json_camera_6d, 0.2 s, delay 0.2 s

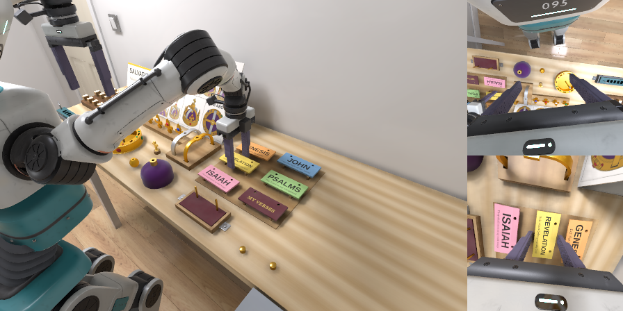R 17 10 899, 6 80 60, 64 -49 59, 66. L -396 -189 754, 6 80 60, -90 -21 37, 128. Base. Camera 580, -6 -80 -60
{"right": {"position": [0.017, 0.010, 0.899], "rotation": [-0.766, -0.349, 0.541, 0.641, -0.492, 0.590], "gripper": 0.066}, "left": {"position": [-0.396, -0.189, 0.754], "rotation": [-0.423, 0.568, -0.707, -0.904, -0.214, 0.369], "gripper": 0.128}, "base": [0.000, 0.000, 0.000]}

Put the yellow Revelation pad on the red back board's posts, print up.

{"right": {"position": [0.017, 0.011, 0.900], "rotation": [-0.766, -0.354, 0.537, 0.640, -0.492, 0.590], "gripper": 0.053}, "left": {"position": [-0.396, -0.189, 0.754], "rotation": [-0.423, 0.567, -0.707, -0.904, -0.214, 0.369], "gripper": 0.128}, "base": [0.000, 0.000, 0.000]}
